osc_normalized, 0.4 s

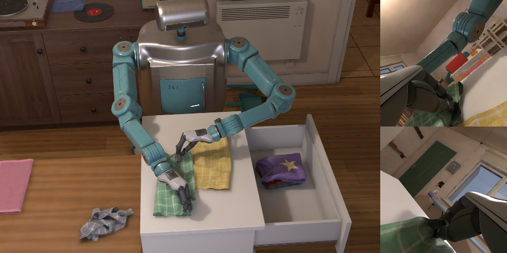R 808 -11 242, 51 28 -81, 71 39 58, 0, tips 15 39 126, 22 50 126, 4 49 125. L 539 -23 244, 12 -55 -83, -17 81 -56, 0, tips 14 -40 126, 21 -52 126, 4 -50 126. Base. Camera 1986 -29 1600, -76 2 -65, 5 100 -2

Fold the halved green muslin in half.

[-0.002, -0.002, 0.000, 0.000, 0.000, 0.000, 0.52, -0.002, -0.073, -0.006, -0.002, 0.085, -0.006, 0.000, 0.073, -0.004, -0.003, -0.002, 0.003, 0.000, 0.000, 0.000, 0.51, 0.002, 0.081, -0.006, 0.002, -0.073, -0.001, 0.007, -0.072, -0.002, 0.000, 0.000, 0.000]
